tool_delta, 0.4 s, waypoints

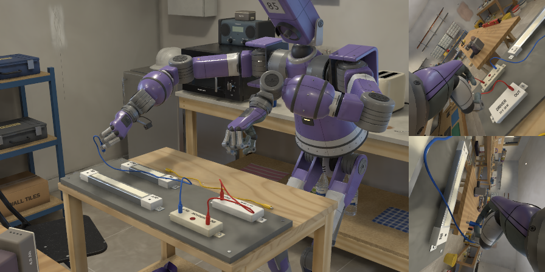R -350 552 1615, -81 56 -17, 18 -5 -98, 0, tips 18 35 106, 19 56 108, 7 45 63, -10 43 56. L 94 502 1370, 1 97 -24, 83 13 54, 12, tips 18 -28 107, 17 -66 108, 6 -43 74, -10 -40 66. Base. Camera 689, 0 31 95, 100 1 0

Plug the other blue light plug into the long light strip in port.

R471479545497488491501t500508497i502492496m500499501r500499500 L500500500500500500501t499500500i500500500m500500500r500500500
